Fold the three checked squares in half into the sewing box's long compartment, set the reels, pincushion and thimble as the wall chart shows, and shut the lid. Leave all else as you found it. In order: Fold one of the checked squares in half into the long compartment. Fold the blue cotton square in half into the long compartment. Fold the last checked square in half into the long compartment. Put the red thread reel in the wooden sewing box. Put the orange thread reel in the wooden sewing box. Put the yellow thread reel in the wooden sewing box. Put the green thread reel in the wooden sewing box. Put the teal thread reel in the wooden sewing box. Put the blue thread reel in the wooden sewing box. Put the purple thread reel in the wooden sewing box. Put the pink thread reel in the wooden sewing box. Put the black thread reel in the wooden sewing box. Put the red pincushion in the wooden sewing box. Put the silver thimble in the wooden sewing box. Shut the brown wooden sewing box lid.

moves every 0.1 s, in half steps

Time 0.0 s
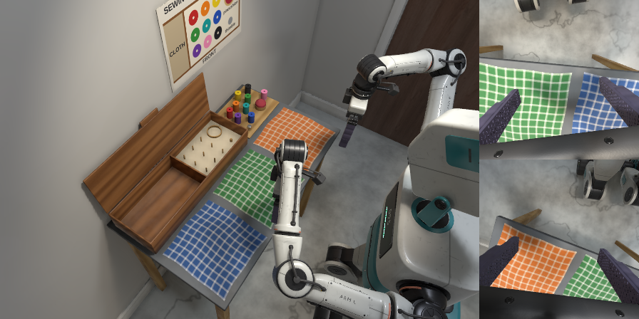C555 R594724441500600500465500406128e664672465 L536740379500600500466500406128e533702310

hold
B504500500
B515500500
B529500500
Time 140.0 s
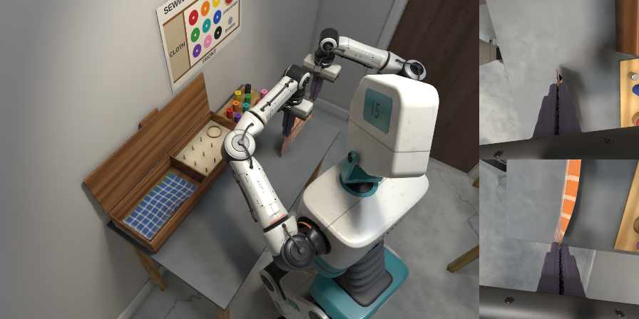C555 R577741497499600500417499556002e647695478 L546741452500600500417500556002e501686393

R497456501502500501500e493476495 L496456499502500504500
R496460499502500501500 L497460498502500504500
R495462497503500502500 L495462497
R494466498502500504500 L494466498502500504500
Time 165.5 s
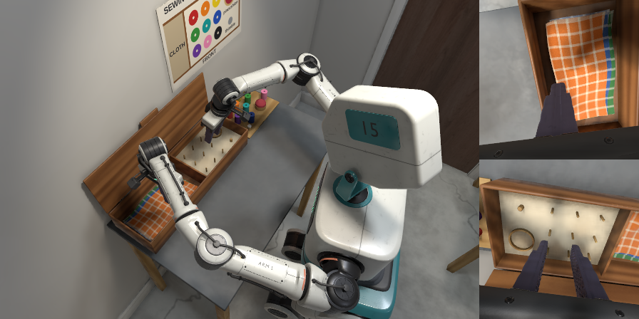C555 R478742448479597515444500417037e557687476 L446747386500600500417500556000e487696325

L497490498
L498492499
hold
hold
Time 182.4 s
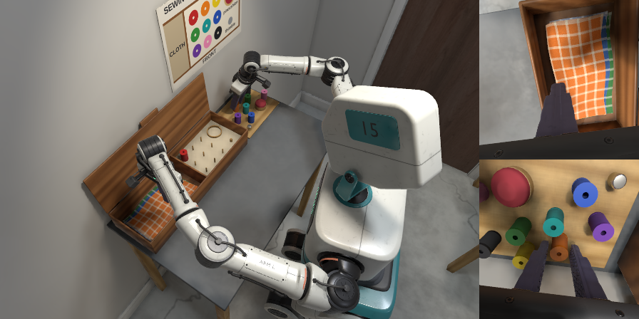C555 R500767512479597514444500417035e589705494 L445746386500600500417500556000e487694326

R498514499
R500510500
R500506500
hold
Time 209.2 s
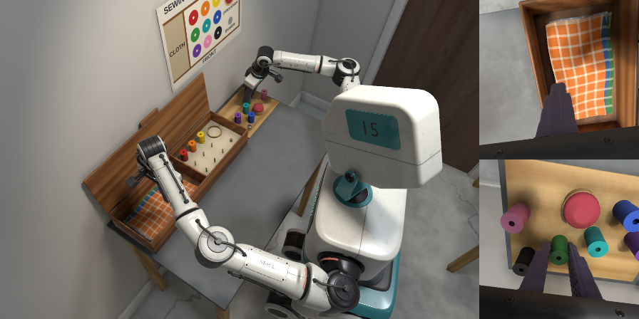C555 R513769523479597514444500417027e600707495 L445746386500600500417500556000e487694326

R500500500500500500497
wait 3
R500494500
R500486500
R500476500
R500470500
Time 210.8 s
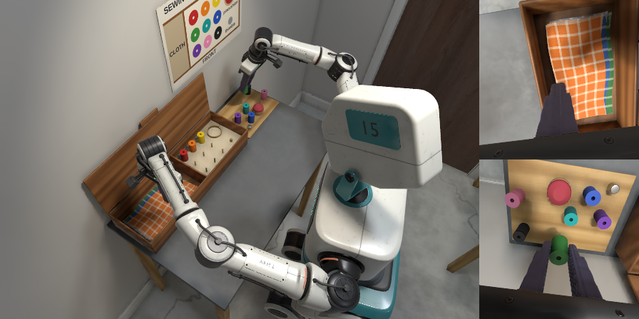C555 R507745514479597515444500417027e594700494 L445746386500600500417500556000e487694326

R453498417
R454498415
R454500415
R453502417
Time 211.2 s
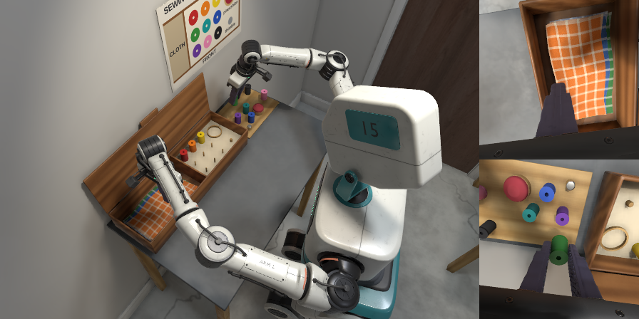C555 R497744495479597515444501417027e584696491 L445746386500600500417500556000e487694326

R453502417
R452500414e444480476
R452500414
R453498417
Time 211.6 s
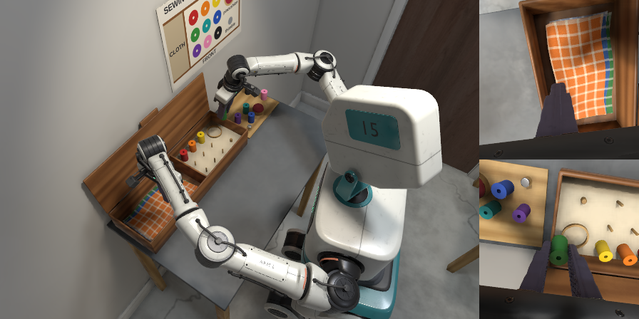C555 R486745476479597515444501417027e571693486 L445746386500600500417500556000e487694326

R455500421
R457500422
R459500426
R461500430
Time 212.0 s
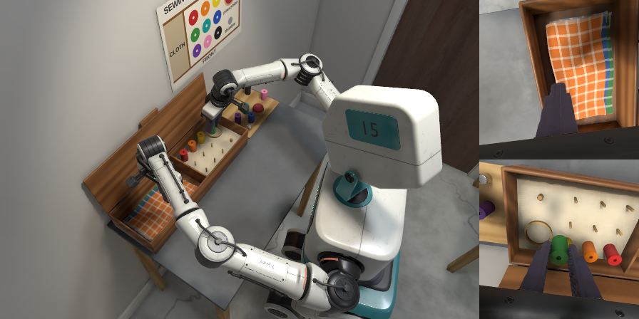C555 R476745459479597515444501417027e559690478 L445746386500600500417500556000e487694326

R462500435
R466500440
R469500442e465490462
R471500446
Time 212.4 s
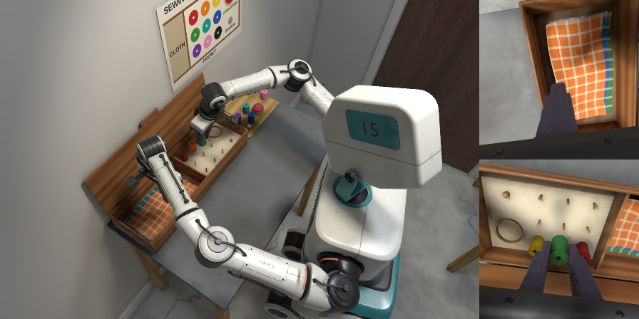C555 R468745445479597515444500417027e549689469 L445746386500600500417500556000e487694326

R474500453
R477504460
R481514468
R485524475
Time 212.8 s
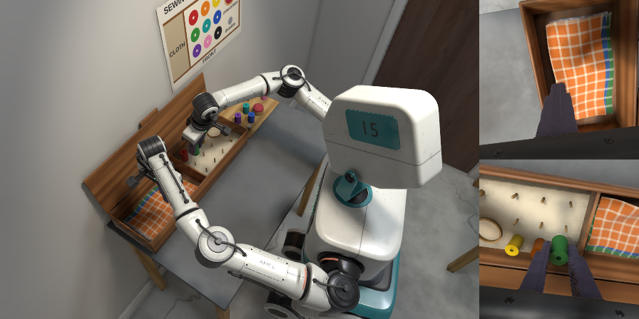C555 R463746436479597515444500417027e543689462 L445746386500600500417500556000e487694326

R492530487
R498528496
R500524500
R500520500
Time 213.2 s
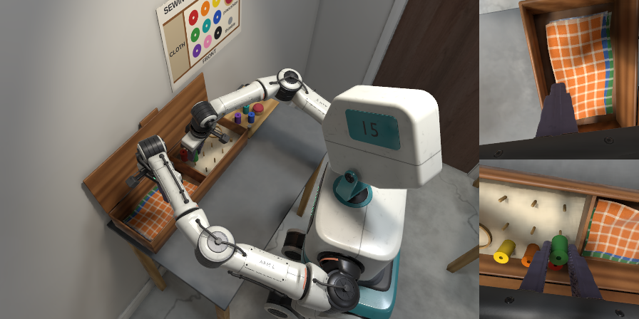C555 R462752434479597515444500417027e541692462 L445746386500600500417500556000e487694326

R500516500
R500510500
hold
R500502500
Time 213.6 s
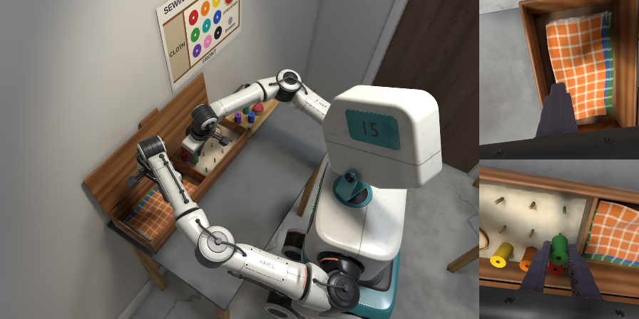C555 R462755434478597515444500417027e541693462 L445746386500600500417500556000e487694326

hold
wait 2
R502502501
R502504501
R500506500
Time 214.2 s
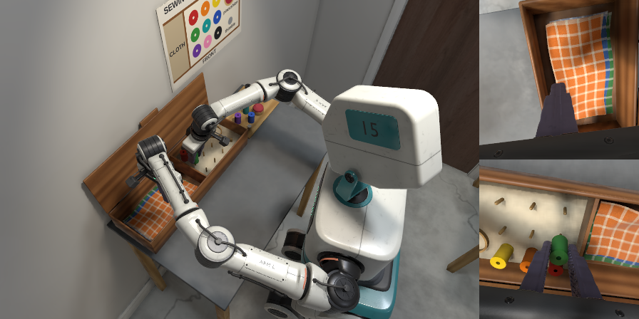C555 R462755434478597515444500417027e541693462 L445746386500600500417500556000e487694326

R500508500
R500510500
R500510500
R500510500
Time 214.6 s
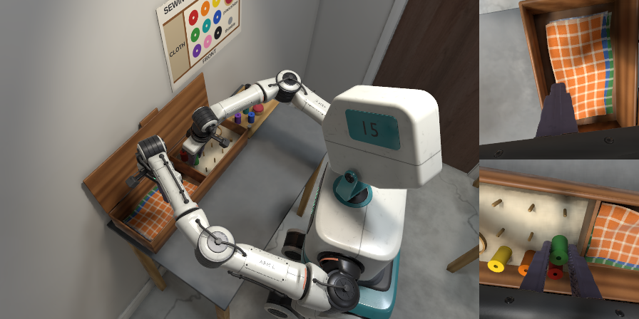C555 R462758434479597514444500417027e541694463 L445746386500600500417500556000e487694326

R500510500
R500510500
R500508500
R500508500
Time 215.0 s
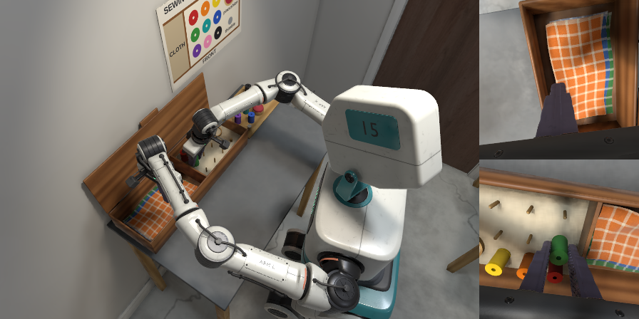C555 R462759434478597515444500417027e541695463 L445746386500600500417500556000e487694326

R500508500
R500508500
R500506500
R500504500
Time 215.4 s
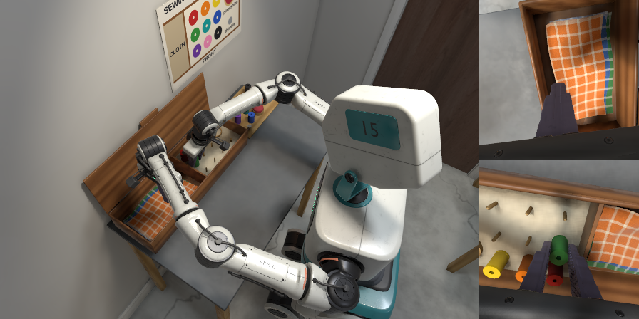C555 R462761434478597515444500417027e541696463 L445746386500600500417500556000e487694326

R500504500
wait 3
R500500500500500500507
hold
hold
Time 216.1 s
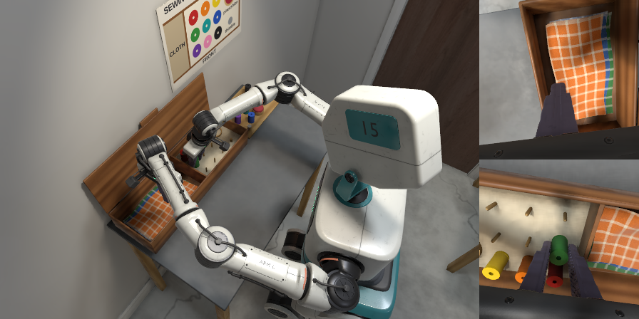C555 R462762434479597515444500417027e541696463 L445746386500600500417500556000e487694326

hold
hold
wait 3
R500494500
R500484500
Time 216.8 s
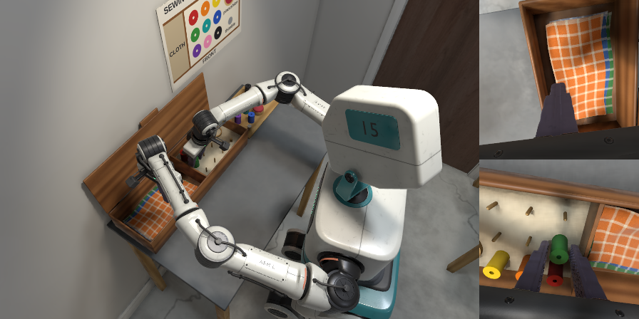C555 R462761434478597515444500417034e541696463 L445746386500600500417500556000e487694326

R500474500
R500468500
R500456500
R504450505
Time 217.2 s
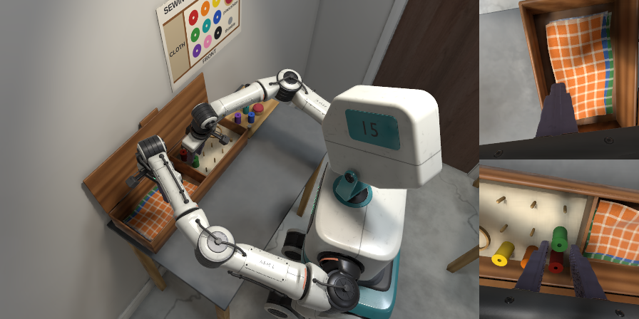C555 R462754434478597515444500417034e541693462 L445746386500600500417500556000e487694326

R516460526
R528472548
R541486564
R547494573
